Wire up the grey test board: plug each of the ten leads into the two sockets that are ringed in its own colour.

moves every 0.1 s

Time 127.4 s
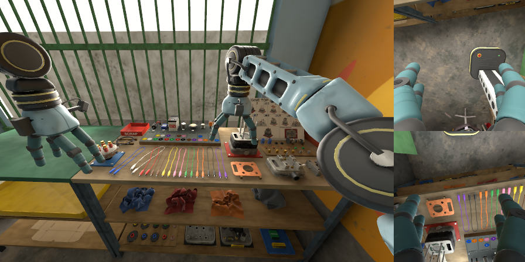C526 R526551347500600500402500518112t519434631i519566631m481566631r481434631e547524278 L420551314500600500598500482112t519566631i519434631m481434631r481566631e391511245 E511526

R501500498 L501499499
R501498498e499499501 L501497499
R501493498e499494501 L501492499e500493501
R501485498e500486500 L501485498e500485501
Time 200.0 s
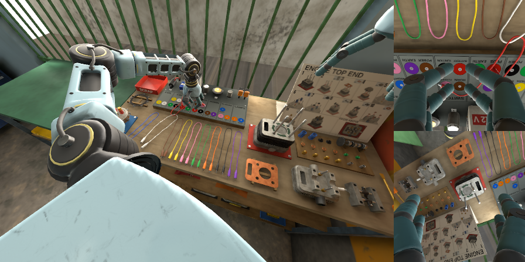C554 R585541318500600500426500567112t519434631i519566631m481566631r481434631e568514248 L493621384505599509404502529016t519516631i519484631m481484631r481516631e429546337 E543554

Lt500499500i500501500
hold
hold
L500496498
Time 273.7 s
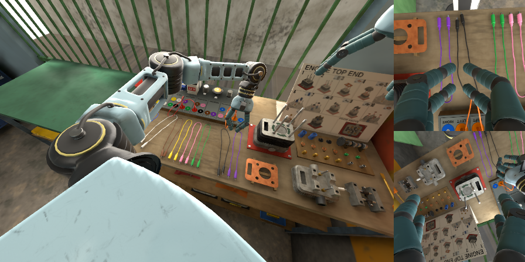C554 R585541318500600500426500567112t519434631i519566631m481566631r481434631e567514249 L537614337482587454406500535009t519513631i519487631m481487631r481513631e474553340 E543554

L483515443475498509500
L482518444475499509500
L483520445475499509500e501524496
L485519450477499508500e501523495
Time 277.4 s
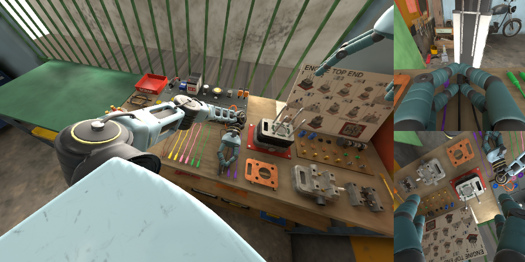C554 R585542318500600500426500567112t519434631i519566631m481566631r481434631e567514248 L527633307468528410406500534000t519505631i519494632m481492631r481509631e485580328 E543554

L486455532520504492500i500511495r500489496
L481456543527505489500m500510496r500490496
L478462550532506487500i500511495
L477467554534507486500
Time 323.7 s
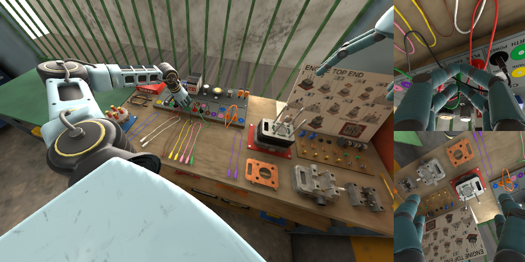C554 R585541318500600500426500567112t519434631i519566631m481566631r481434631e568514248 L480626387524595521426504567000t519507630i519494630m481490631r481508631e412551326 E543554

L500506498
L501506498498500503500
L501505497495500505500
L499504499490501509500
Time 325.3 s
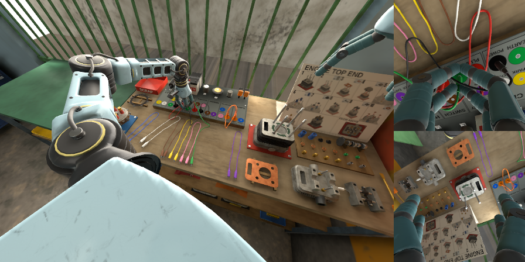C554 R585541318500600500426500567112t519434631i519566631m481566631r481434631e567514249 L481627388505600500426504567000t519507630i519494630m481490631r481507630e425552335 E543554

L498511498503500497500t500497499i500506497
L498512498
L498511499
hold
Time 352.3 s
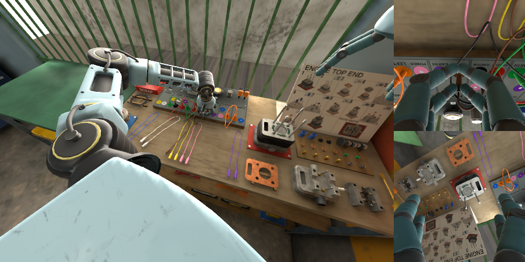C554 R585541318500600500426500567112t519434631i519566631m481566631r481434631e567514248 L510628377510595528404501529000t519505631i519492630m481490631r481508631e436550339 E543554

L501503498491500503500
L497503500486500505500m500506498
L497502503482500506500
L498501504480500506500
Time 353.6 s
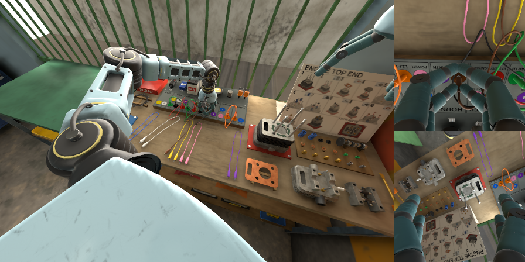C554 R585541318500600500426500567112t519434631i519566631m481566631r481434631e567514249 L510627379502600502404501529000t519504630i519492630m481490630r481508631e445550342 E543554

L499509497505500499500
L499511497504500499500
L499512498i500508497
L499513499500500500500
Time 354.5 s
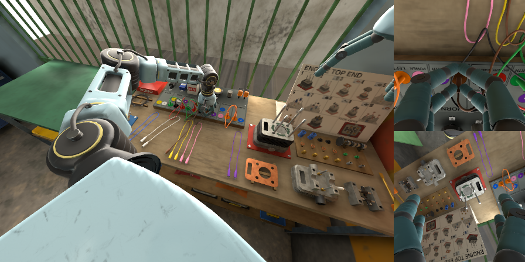C554 R585542318500600500426500567112t519434631i519566631m481566631r481434631e567514250 L510629379504600508404501529000t519504631i519493630m481490630r481508630e443551342 E543554

L500494499t500497499i500504499m500506499r500495499
L500493499
hold
Lt500496498i500506497m500508497r500493497
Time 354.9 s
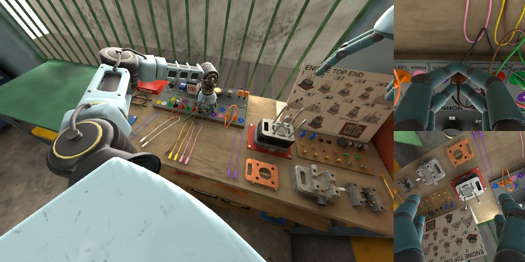C554 R585541318500600500426500567112t519434631i519566631m481566631r481434631e567514248 L510628378503600507404501529000t519505631i519492631m481489631r481508631e442550341 E543554

Lt500493497i500510495m500511495r500490495
Li500510496r500490496
hold
Lt500495498i500508497m500509497r500492497
L500498498t500501499i500503498m500504498r500497498
Lt500507500i500497500m500499500r500503500
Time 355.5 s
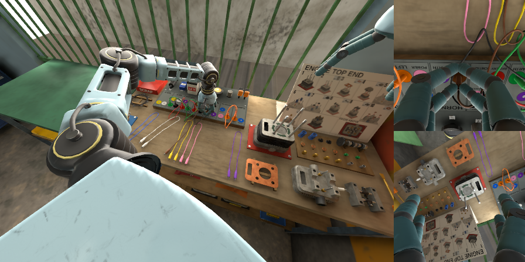C554 R585541318500600500426500567112t519434631i519566631m481566631r481434631e567514248 L510628378503600507404501529000t519504631i519492631m481490631r481508631e442550341 E543554

Lt500508500i500495500m500497500r500505500
Lr500505500
L500499499r500503500
L500498499
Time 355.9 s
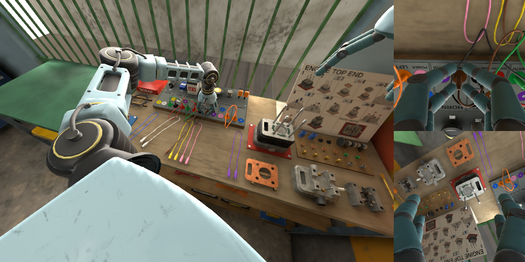C554 R585541318500600500426500567112t519434631i519566631m481566631r481434631e567514248 L510627378503600507404501529008t519513631i519488631m481487631r481513631e442550341 E543554

L500496499
L500492498
L500485498
L496475494498501501500
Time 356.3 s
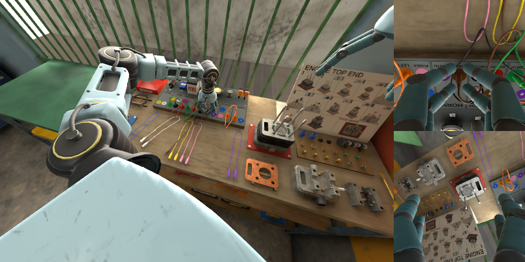C554 R585541318500600500426500567112t519434631i519566631m481566631r481434631e567514248 L510626378503600507404501529009t519513631i519488631m481487631r481513631e442549341 E543554

L488464486493503503500
L478463475486505506500e490487497
L469472465480507508500
L463485458475508510500
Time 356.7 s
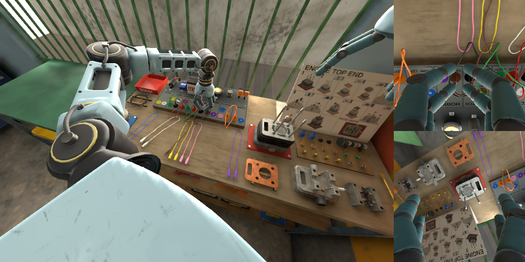C554 R585541318500600500426500567112t519434631i519566631m481566631r481434631e567514248 L504614371498600495406500533009t519513631i519488631m481487631r481513631e437546340 E543554

L459495455473508511500
L458502454472509512500
L459507453472509513500
L459510453472509514500
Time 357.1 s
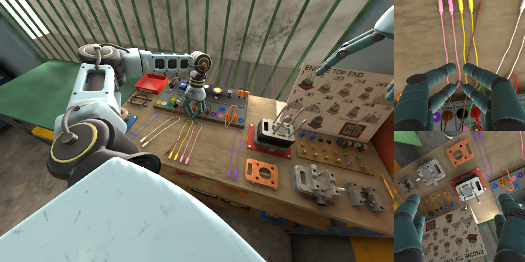C554 R585541318500600500426500567112t519434631i519566631m481566631r481434631e567514248 L490614356484593466409500542009t519513631i519488631m481487631r481513631e433547338 E543554

L460514453472509515500
L460516454473509515500
L460519454474509516500
L463519457476508515500
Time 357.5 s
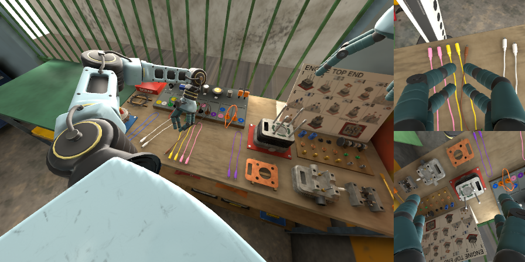C554 R585541318500600500426500567112t519434631i519566631m481566631r481434631e567514248 L478618342468577445414500550009t519513631i519488631m481487631r481513631e432551338 E543554

L468518463479507513500
L477513473485505510500e507508502
L487507484e506503502
hold
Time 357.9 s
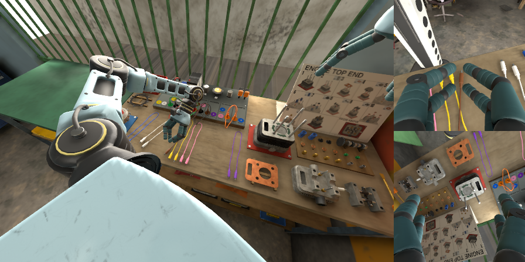C554 R585541318500600500426500567112t519434631i519566631m481566631r481434631e568514248 L468623331454558433418500557009t519513631i519488631m481487631r481513631e433554338 E543554

hold
hold
hold
L496515496494501504500
L493530494488502509500
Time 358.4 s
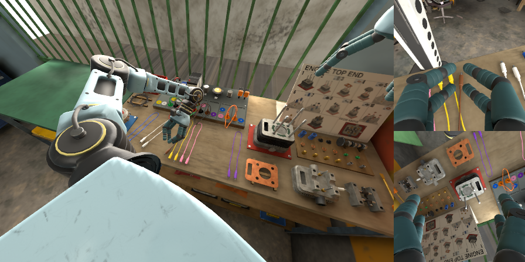C554 R585541318500600500426500567112t519434631i519566631m481566631r481434631e568514248 L467625330452555432418500557009t519513631i519488631m481487631r481513631e434555339 E543554

L492536493483502512500
L495532495482501513500
L497522496485501511500
L498515497489500508500
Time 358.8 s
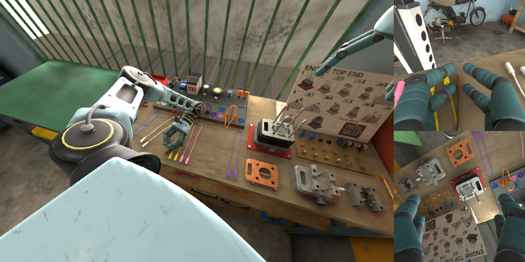C554 R585542318500600500426500567112t519434631i519566631m481566631r481434631e567514248 L465634328445535424419500559009t519513631i519488631m481487631r481513631e448565340 E543554

L498507497494500505500
hold
hold
Lt500496500i500504500m500504500r500495500
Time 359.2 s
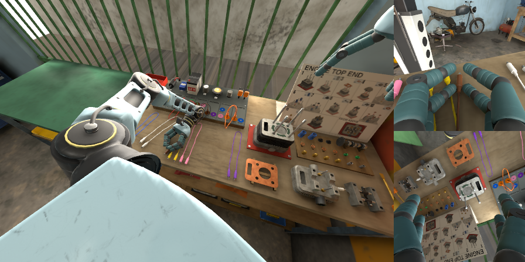C554 R585542318500600500426500567112t519434631i519566631m481566631r481434631e567514248 L464637328444525421419500558009t519513631i519488631m481488631r481513631e451568340 E543554

hold
Lt500496500i500504500
L498501499t500496500i500504500m500505500r500495500
Lt500496500i500504500m500501500r500500499
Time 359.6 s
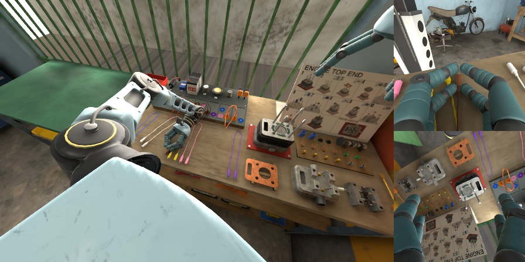C554 R585542318500600500426500567112t519434631i519566631m481566631r481434631e567514248 L464637328444525421419500558001t519509631i519491631m481489631r481509631e451568340 E543554

Lt500496500i500504500m500500499r500501500
Lt500495500i500505500
L498502499t500495500i500506500m500501500
L499503499t500494499i500507499m500499500
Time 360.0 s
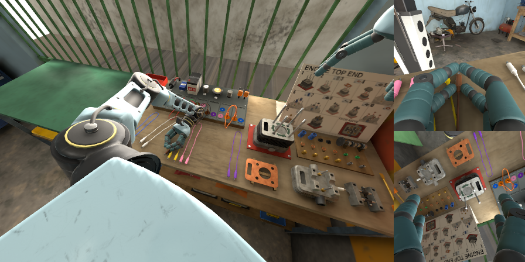C554 R585542318500600500426500567112t519434631i519566631m481566631r481434631e567514248 L464637328444525421419501558000t519506632i519493633m481488631r481510631e451568340 E543554

Lt500495497i500508496m500505498r500494498
Lt500491495i500513493m500511496r500489495
Lt500490495i500516492m500513496r500486495
Lt500489495i500517492m500514495r500487495
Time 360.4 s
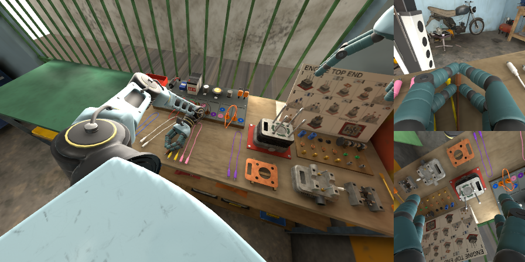C554 R585542318500600500426500567112t519434631i519566631m481566631r481434631e567514249 L464637328443525421419501559000t519505632i519494632m481488630r481507630e451569340 E543554

Lr500488495
L498503499
hold
hold
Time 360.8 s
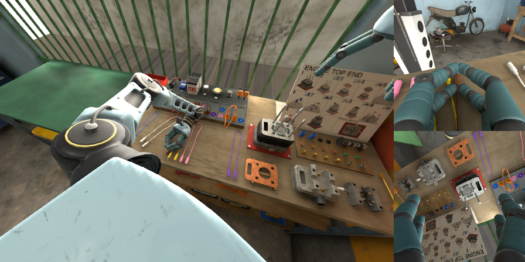C554 R585542318500600500426500567112t519434631i519566631m481566631r481434631e567514249 L464637328443525421419501559000t519504632i519494632m481489631r481506631e451569340 E543554

hold
hold
hold
L498495499t500490495i500515492m500512495r500490495
L499486501502500500500t500491496i500514493m500511496r500491496
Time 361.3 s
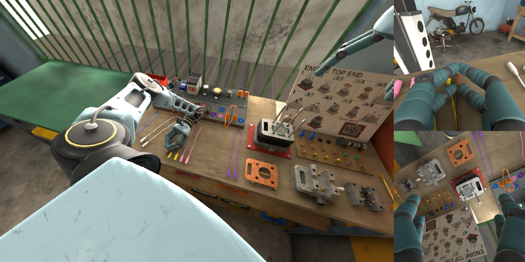C554 R585542318500600500426500567112t519434631i519566631m481566631r481434631e567514249 L464637328443525421419501559000t519504632i519494632m481489631r481506631e451568340 E543554

L503470511508499496500t500492496i500513494m500510496r500492496
L509457522514497490500
L516454534522495485500t500492497i500512495m500509497r500493497
L520459542527493482500
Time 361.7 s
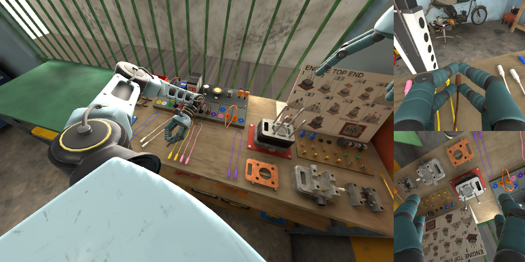C554 R585541318500600500426500567112t519434631i519566631m481566631r481434631e568513248 L467626334448541425418500557000t519505632i519494632m481489631r481507631e443559340 E543554

L523465548530492481500
L523469551532492481500t500493497m500508497
L524473551533492482500
L524476551534492482500i500512495r500493497
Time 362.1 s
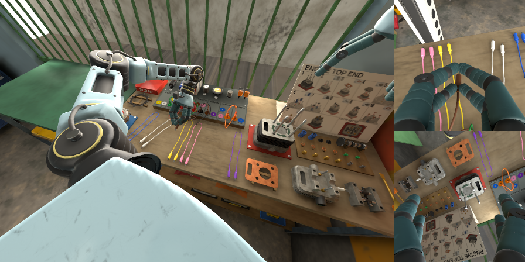C554 R585541318500600500426500567112t519434631i519566631m481566631r481434631e568514248 L475616352468575442413500549000t519505632i519493633m481489631r481507631e435550339 E543554

L525481550534492482500
L525485551535492483500
L526490551535493484500e490491495
L527494552536493485500
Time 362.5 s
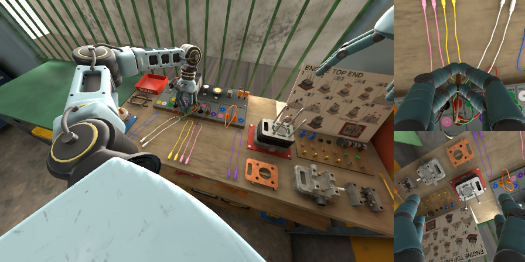C554 R585541318500600500426500567112t519434631i519566631m481566631r481434631e568514248 L484611370489596474408500540000t519505632i519493633m481489631r481507631e430547337 E543554

L527498552536493486500
L527501552536492486500
L524502546532493488500
L520503537527495490500
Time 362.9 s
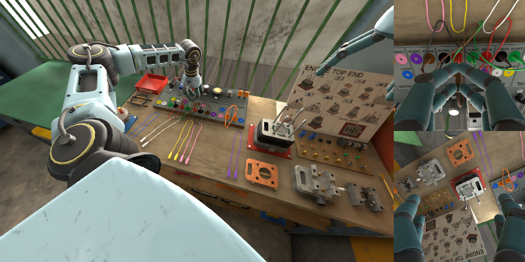C554 R585541318500600500426500567112t519434631i519566631m481566631r481434631e568514248 L493611389504599513405500532000t519505632i519493633m481489631r481507631e429546337 E543554

L513502523518497494500
L507501510
hold
Lt500495498i500509496m500505498r500496498
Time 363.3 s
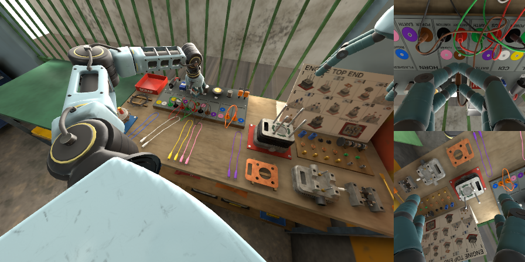C554 R585541318500600500426500567112t519434631i519566631m481566631r481434631e567514248 L496611395509595528404500529000t519505632i519493633m481489631r481507631e429547337 E543554

Li500508496
Lt500496497
Lr500495498
L500503498i500508496
L498521497502500499500t500496498
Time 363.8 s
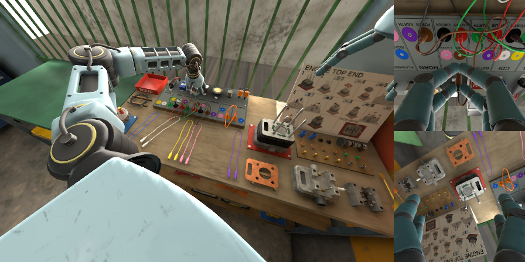C554 R585541318500600500426500567112t519434631i519566631m481566631r481434631e568514248 L496612395509595529404500529000t519505631i519493632m481489631r481508631e429547337 E543554

L497540496504500498500i500507497
L497544497i500506497
L499535499t500496498
L500522501t500495498i500509496m500507497r500493497
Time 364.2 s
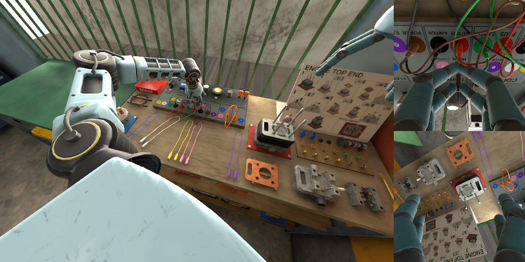C554 R585541318500600500426500567112t519434631i519566631m481566631r481434631e568514248 L496624395510594532404501529000t519505631i519493632m481489631r481508631e429550337 E543554

L501515500t500494498i500510496m500508497r500492497
L502510499498500501500
L502506498494500502500t500493498e513498506
L499504499488500504500t500493497r500493497
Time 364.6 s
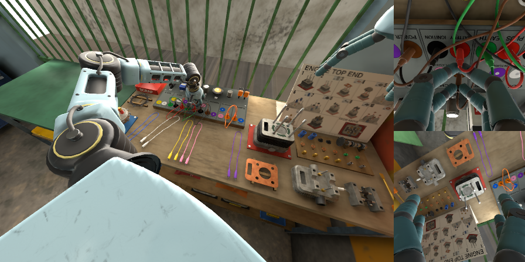C554 R585541318500600500426500567112t519434631i519566631m481566631r481434631e568514249 L496628395510595530404500529000t519505631i519493632m481489631r481507631e431551338 E543554

L497501501483500505500i500511495
L497500503481500506500
L500499503481500506500t500493497
L502500501486500504500
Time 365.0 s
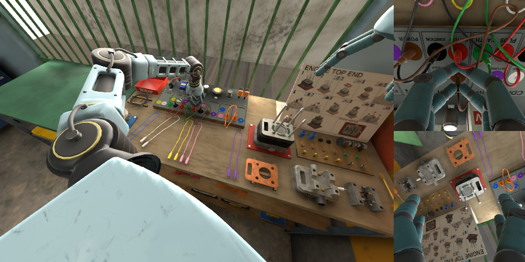C554 R585541318500600500426500567112t519434631i519566631m481566631r481434631e567514249 L495628396504599511404501529000t519505631i519493632m481489631r481507631e439550341 E543554

hold
L500501498
hold
hold
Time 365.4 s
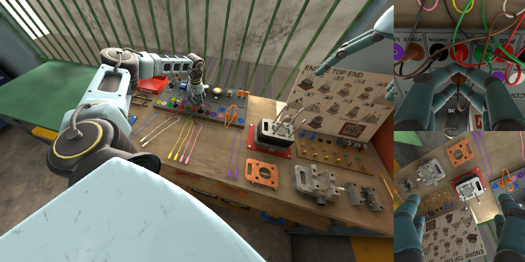C554 R585541318500600500426500567112t519434631i519566631m481566631r481434631e567514249 L496628396503600505404501529000t519505631i519493632m481489631r481507631e442551341 E543554

hold
L500502500494500502500t500492497i500513495m500509497r500492497
L500503502488500504500i500514494m500510496r500491496
L499505502485501505500
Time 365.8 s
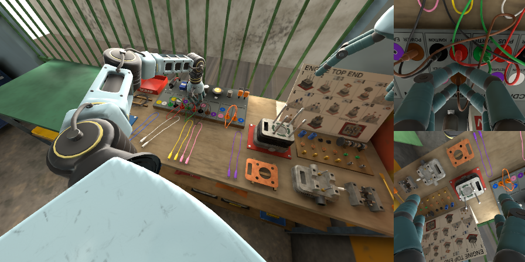C554 R585541318500600500426500567112t519434631i519566631m481566631r481434631e568514249 L496628397501600500404501529000t519504632i519493632m481489631r481507631e446551342 E543554

L500507501486501504500t500491496
L500508500t500492497i500512495m500508497r500492497
L499510499495500502500
hold
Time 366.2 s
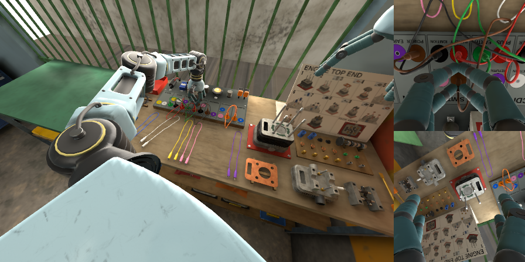C554 R585541318500600500426500567112t519434631i519566631m481566631r481434631e567514250 L496628398498599489404502529000t519504632i519493633m481489630r481507630e454554344 E543554

hold
L499510499
Li500513494
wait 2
L499501499
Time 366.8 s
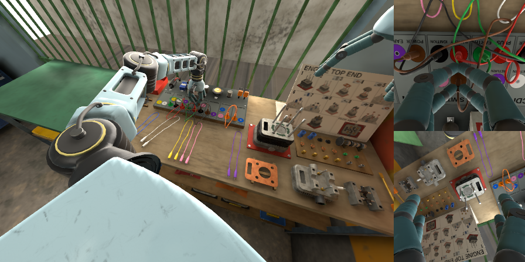C554 R585541319500600500426500567112t519434631i519566631m481566631r481434631e567514250 L496628398498599489404501529000t519504632i519493633m481489630r481507630e455554344 E543554

L500494498
L500493498
hold
Lt500492496i500514494m500510497r500490496
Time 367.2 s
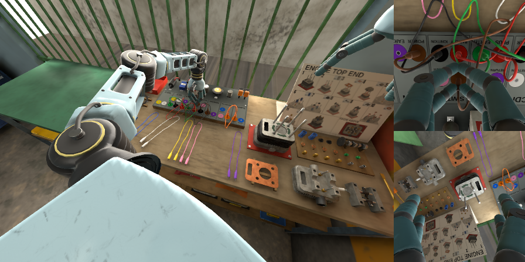C554 R585541318500600500426500567112t519434631i519566631m481566631r481434631e567514248 L496627396497599487404501529000t519504632i519493633m481489631r481507631e454553342 E543554

Li500514493m500510496
Lm500510496
hold
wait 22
Lt500493496i500512494m500508496r500492496
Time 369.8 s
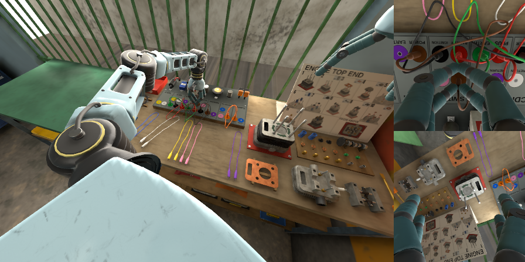C554 R585541318500600500426500567112t519434631i519566631m481566631r481434631e567514248 L496627396497599487404501529000t519504632i519493632m481490631r481507631e454553342 E543554

Lt500500498i500505497m500504498r500498498
Lt500507499i500496498m500499500r500504500
Lt500508500i500493499m500497500r500506500
L500498499r500506500
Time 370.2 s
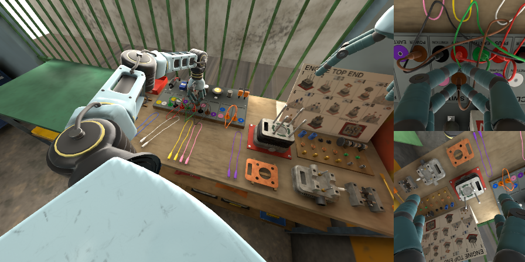C554 R585541318500600500426500567112t519434631i519566631m481566631r481434631e567514248 L496626396497599487404501529006t519511631i519489631m481488631r481511631e454553343 E543554

Lm500498500
Lr500502500
hold
L500498498
L500496498
L500491498
